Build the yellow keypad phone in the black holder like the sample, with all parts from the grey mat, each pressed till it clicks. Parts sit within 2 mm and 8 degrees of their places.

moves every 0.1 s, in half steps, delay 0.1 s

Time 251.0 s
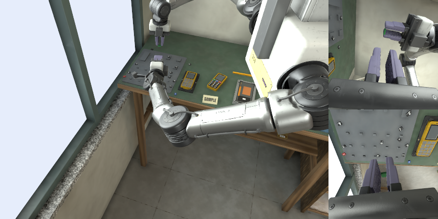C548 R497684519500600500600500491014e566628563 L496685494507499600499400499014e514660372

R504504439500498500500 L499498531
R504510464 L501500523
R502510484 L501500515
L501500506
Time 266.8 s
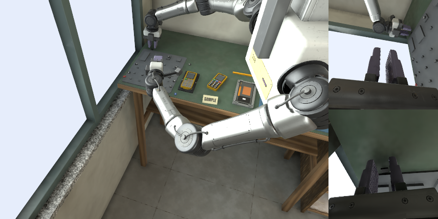C548 R485729580500600500597500477023e553647553 L496685492507500600500600500014e528678373

R500508500
hold
hold
R500500500500500500487
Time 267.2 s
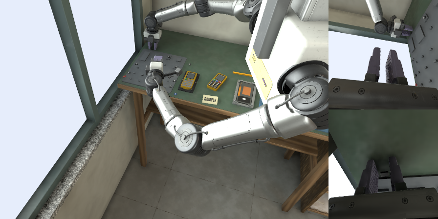C548 R485731580500600500597500477023e553648552 L496685492507500600500600500014e528678373

hold
hold
hold
hold
hold
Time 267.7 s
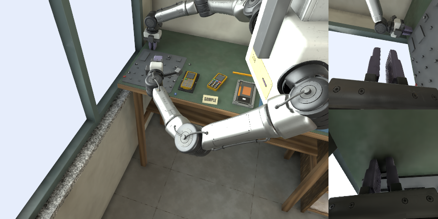C548 R485731580500600500597500477014e553648552 L496685492507500600500600500014e528678373

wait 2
R500482500
R500460498
R502430490
R504408474500498500500
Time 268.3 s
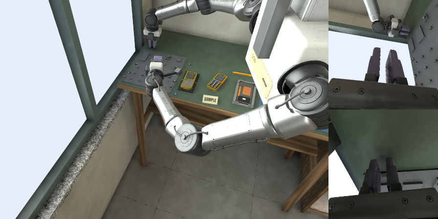C548 R485726579500600500597500477014e554646554 L496685492507500600500600500014e528678373

R509400451500496500500
R513406425498494500500
R515416407498494500500
R518424397498494500500
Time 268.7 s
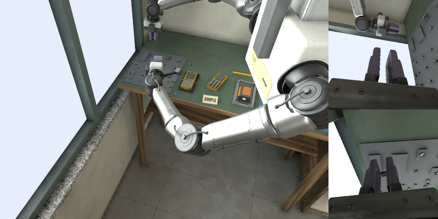C548 R487706568500600501598501480014e563634561 L496685492507500600500600500014e528678373

R520432396499494498500
R520438396499494498500
R518446395498492500500 L501500502
R518454395498492500500 L501500506
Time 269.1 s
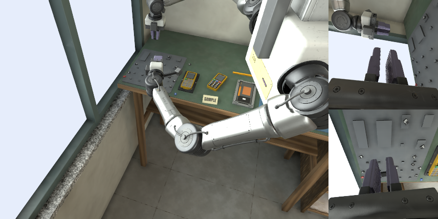C548 R491692547500600501599500484014e568627564 L496685492507500600500600500014e528678373

R518464395498494500500 L501500513
R518472395498494500500e479506493 L500500516
R516480395498492500500e473510492 L501500521
R517488401 L501500523
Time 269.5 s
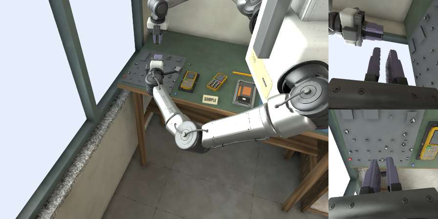C548 R494685525500600500599500489014e567627563 L496685495507500600500600500014e528678375

R515498417500494500500 L501500521
R511504435 L502500519
R505508460 L503502515
R502508482 L502500511
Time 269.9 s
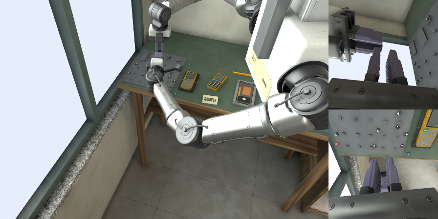C548 R497685509499600500600501492014e561631561 L496685499508500600500600500014e529677380

R501506496
L500500502
hold
hold
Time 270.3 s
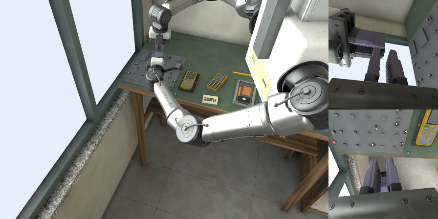C548 R497686508500600500600500492014e559632560 L496685500507500600500600500014e529677381

L501500502
L501500506
L502500511
L501498515
L499500512
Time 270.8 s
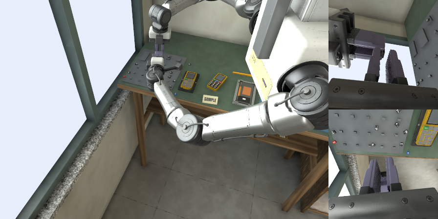C548 R497686508500600500600500492014e559632560 L496685501508500600500600500014e529677382

L500500508
hold
hold
L498500500500500502486
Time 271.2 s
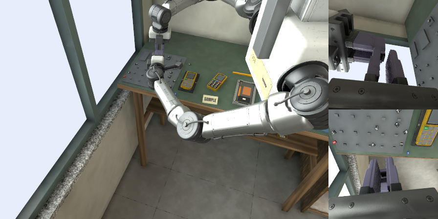C548 R497686508500600500600500492014e559632560 L497685503507500600500600500014e530676384

hold
hold
hold
hold
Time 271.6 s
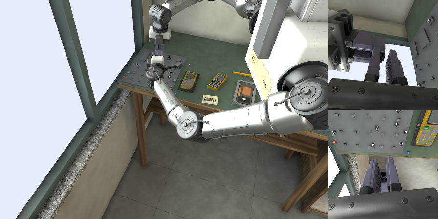C548 R497686508500600500600500492014e559632560 L496685503508500600499600500010e529676384

hold
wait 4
R500500500500498498515
R500500500500498498509
R500500500500500500500
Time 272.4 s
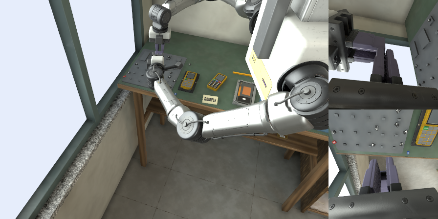C548 R497686508500600500600500493014e559632560 L496685503507500600500600500003e529676384

hold
hold
hold
R500494500
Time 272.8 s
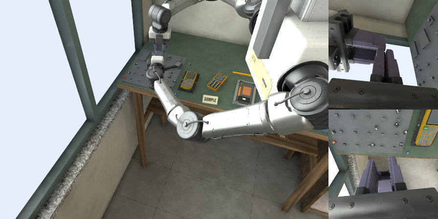C548 R497686508500600500600500493023e559632560 L496685503508500600499600500003e529676384

R501486502
R501478504 L502500500498500489500
R500476502 L502500500499500471500
R500482500 L500500500497500444500
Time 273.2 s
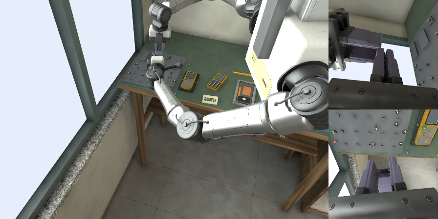C548 R497683508500600500600500493023e560631560 L497685503507500600502600500003e529676384

R500492500 L498500500495500417500
L498500500494500400500
L500500500494500392500
L502500500492502391500
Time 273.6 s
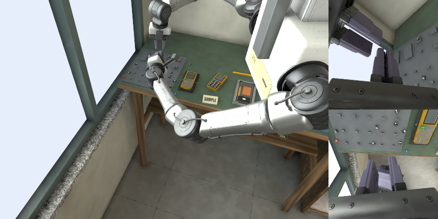C548 R497681508500600500600500493023e560631561 L496685503507500600554584496003e527673383

L500500500493502390500
L498500500493500390500
L500500500493500390500
L500500500493500390500
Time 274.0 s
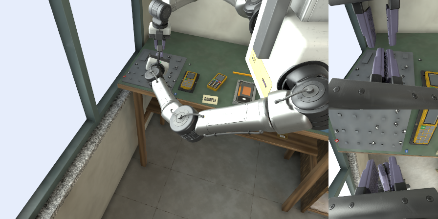C548 R497681508500600500600500493023e560631561 L496685503508500600598520492003e523669383

L500500500492500391500
L500500500492500391500
L500500500495500390500
L500500500495500390500
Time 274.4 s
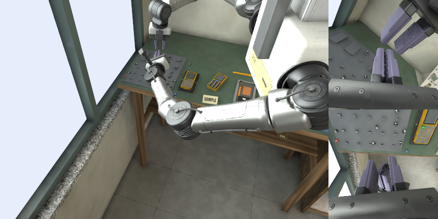C548 R497681508500600500600500493023e560631561 L496685503508500600582444494003e519664383

L500500500494500392500
L500498500493502406500
L500500500494502427500
L500500500496500454500
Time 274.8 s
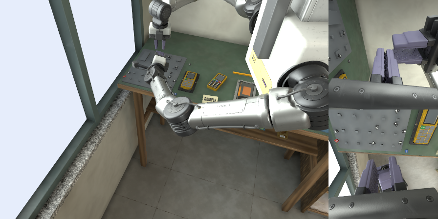C548 R497681508500600500600500493023e560631561 L496685503508500600521402498003e517660383

L502500500499498479500
hold
L500500500
hold
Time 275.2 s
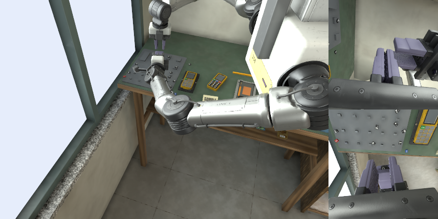C548 R497681508500600500600500493023e560631561 L497685503507500600500400500003e516658383

R500504500
R500512500500504500500
R500520498
R500520498
R500514498
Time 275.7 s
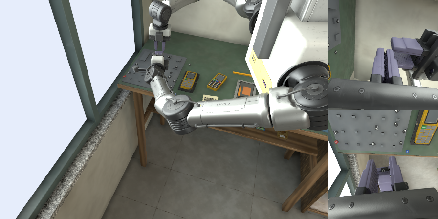C548 R497683508500600500600500491023e560631560 L497685503507500600500400500003e516658383

R498510500
R498506500
hold
hold
